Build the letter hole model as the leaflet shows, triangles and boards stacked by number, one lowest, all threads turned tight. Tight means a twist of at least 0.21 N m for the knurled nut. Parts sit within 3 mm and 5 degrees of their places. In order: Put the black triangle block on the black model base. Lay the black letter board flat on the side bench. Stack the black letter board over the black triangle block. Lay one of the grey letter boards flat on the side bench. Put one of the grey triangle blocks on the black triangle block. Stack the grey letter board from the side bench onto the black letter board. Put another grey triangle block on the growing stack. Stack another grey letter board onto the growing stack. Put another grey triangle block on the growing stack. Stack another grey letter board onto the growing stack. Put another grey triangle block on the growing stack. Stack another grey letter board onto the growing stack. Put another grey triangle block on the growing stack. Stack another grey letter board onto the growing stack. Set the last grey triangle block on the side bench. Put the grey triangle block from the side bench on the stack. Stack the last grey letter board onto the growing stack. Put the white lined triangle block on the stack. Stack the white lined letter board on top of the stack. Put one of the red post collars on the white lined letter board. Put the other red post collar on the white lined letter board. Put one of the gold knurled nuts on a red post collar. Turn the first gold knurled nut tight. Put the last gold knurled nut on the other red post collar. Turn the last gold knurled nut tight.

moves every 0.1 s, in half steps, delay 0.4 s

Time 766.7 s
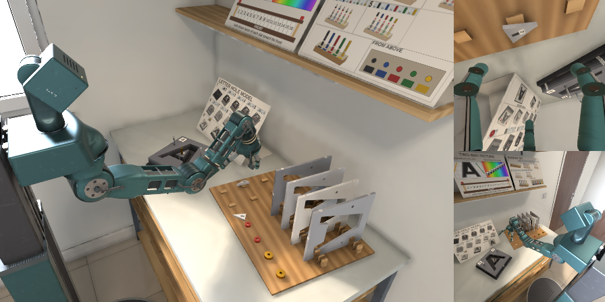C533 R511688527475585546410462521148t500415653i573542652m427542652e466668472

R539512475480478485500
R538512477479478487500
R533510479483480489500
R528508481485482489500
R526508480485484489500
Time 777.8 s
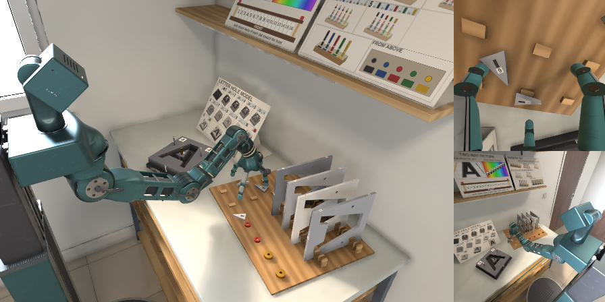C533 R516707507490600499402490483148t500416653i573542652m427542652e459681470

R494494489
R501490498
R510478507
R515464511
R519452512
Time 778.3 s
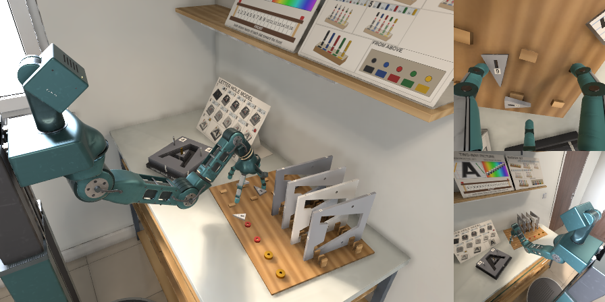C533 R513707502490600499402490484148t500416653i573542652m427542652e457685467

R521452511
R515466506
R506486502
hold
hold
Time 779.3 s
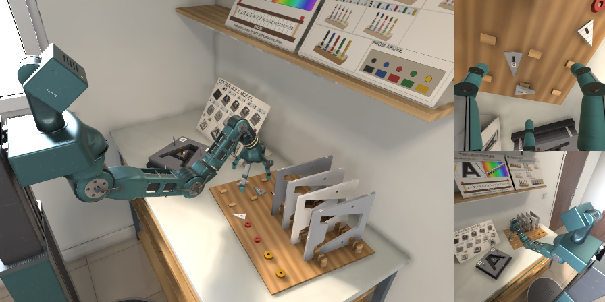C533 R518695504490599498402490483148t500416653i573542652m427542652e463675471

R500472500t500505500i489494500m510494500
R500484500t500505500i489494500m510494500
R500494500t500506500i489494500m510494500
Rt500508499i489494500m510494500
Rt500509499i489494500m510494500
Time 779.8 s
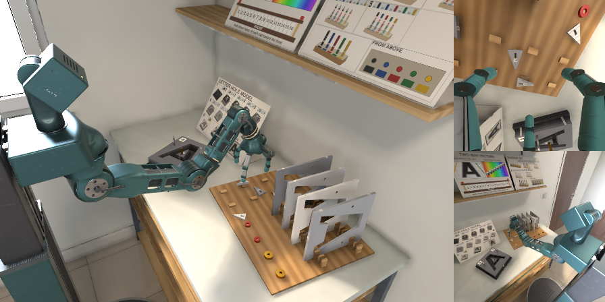C533 R518684504490600499402490483120t500430653i558534652m441534652e465668473

Rt500509500i490494500m510494500
Rt500509500i496498500m509495500
R500508500t500509500i496498500m504498500e500508500
R500524500t500511500m503498500e500524500
R500538500t500502500i497498499m503498499e500538500
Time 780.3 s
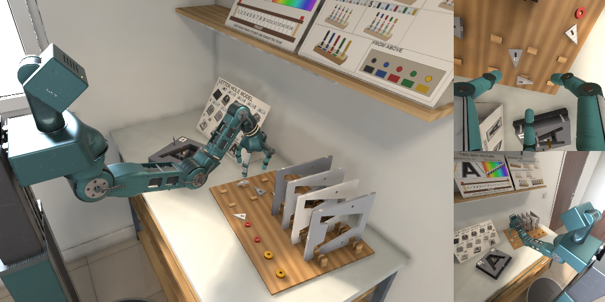C533 R518683504490599498402490483089t500441652i542524652m456525652e466667473

R500542500t500511498i483490495m518490495e500542500
R500536500t500503500i499500500m501500500e502538501
R500522500t500504500e502524501
hold
hold
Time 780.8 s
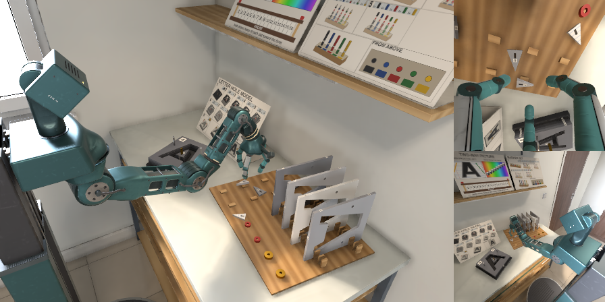C533 R518687504490599498402490483068t500455652i535520652m465520652e466671473

hold
hold
hold
R505498504508518501500
R513496510519538506500
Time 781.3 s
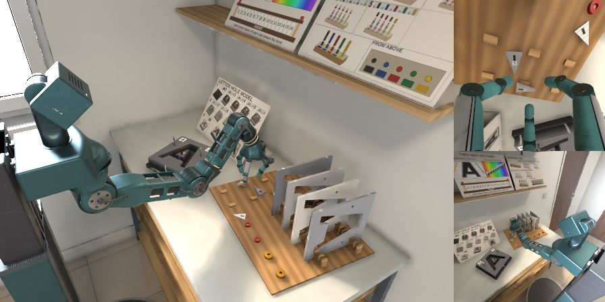C533 R518692504490599498402490483063t500459652i534520652m466520652e466677473

R523494516531558509500
R532492522538574512500
R537490525542580513500
R541490526542582513500
R544490525542582513500
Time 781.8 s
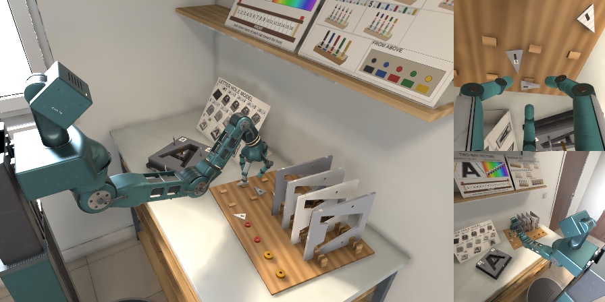C533 R519692506488599510401488501064t500459652i534520652m466520652e467676472

R546490526542580513500
R548492525541580515500
R549496523541578515500
R549496517541578515500
R548496514541576517500
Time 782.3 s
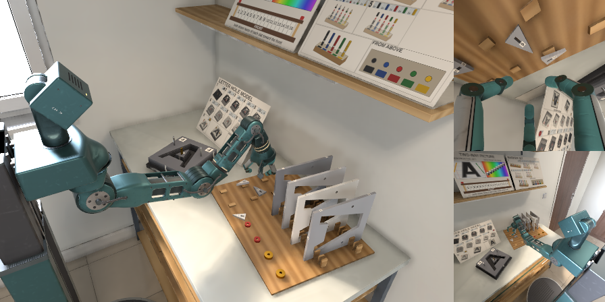C533 R532689515503583555433460563064t500459652i534520652m466520652e472672467

R545494511541574517500
R544494510541574517500
R541494506542574520500
R540492504542574520500
R538494499542574520500
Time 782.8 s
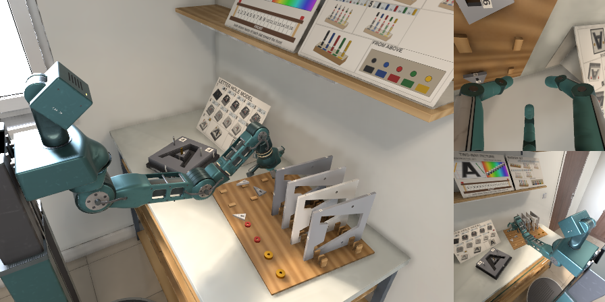C533 R544687520533564569486431571064t500459652i534520652m466520652e473672465

R533496494543572522500
R525500491544572525500
R521504487543572527500
R514508487544572530500
R511508485546572530500
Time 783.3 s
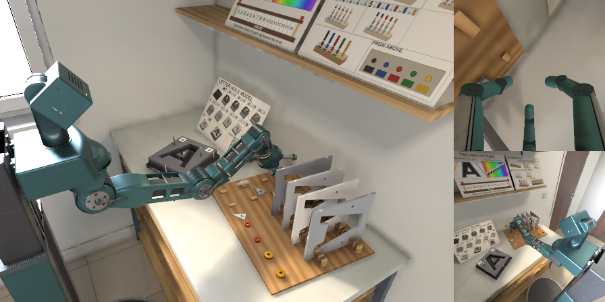C533 R557685521570549553542413524064t500459652i534520652m466520652e472672466

R507508483545574532500
R503510482547574533500
R499508482549572534500
R495510481550574536500
R494508482550574536500
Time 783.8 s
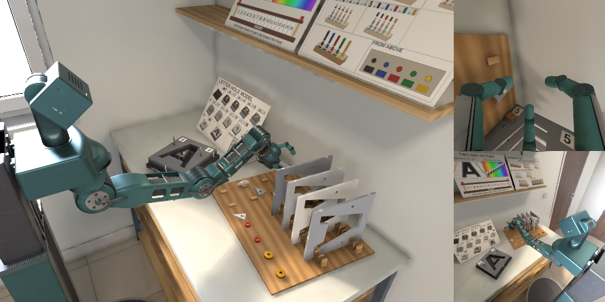C533 R561687516581555521558432454064t500459652i534520652m466520652e472671467

R492508483551572539500
R492508483552572542500
R491510485552570542500
R493512486545564537500
R494514489538554533500
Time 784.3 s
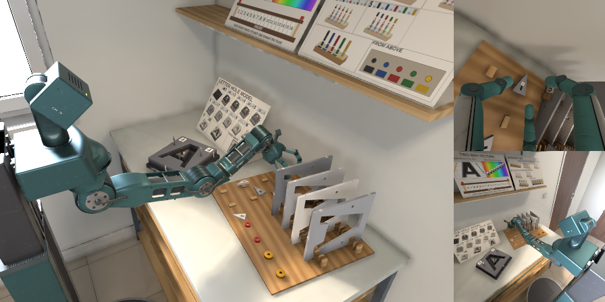C533 R560690512567574500527476407064t500459652i534520652m466520652e473670466

R496512494528540525500
R498510495519526517500
R500506496509514508500
hold
hold
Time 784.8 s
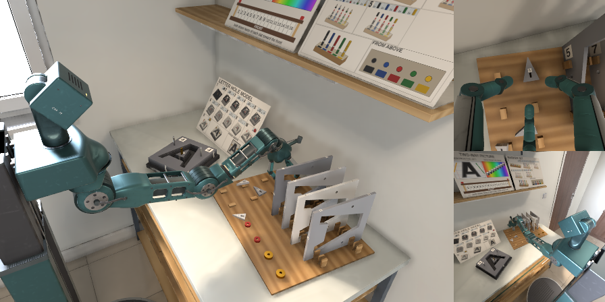C533 R557693508536593505469517407064t500459652i534520652m466520652e476668462

hold
Rt500510500i499500500m511494501
hold
Rm512493501
Rm511494499
hold
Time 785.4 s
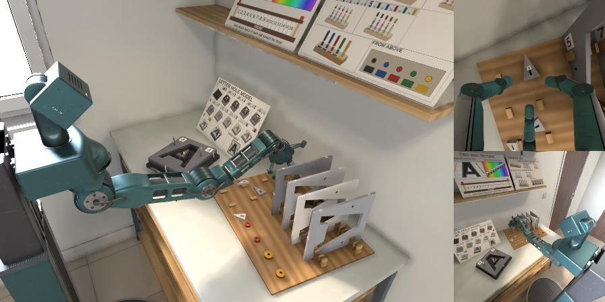C533 R557694508533594507462520410063t500460652i534520652m466520652e476668461

hold
hold
hold
hold
R506516501500496500500
